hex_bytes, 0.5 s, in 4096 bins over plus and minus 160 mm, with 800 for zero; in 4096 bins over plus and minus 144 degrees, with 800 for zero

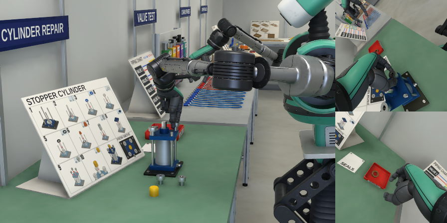R 116 294 1870, 0 100 0, -98 0 21, 22, tips 15 22 124, 15 73 126, 7 44 74, -10 40 66, -21 39 59. L 24 379 1521, -1 100 0, -29 0 -96, 9, tips 15 -30 124, 15 -64 125, 7 -45 62, -10 -43 56, -22 -42 51. Base. Camera 525, 0 22 98, 100 0 0

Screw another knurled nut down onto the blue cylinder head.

800800800800800800C6380080080080080080080080080080080080080080080080A7ED7FA801802B70FFF800800800800800800800800800800800800800800800800800800
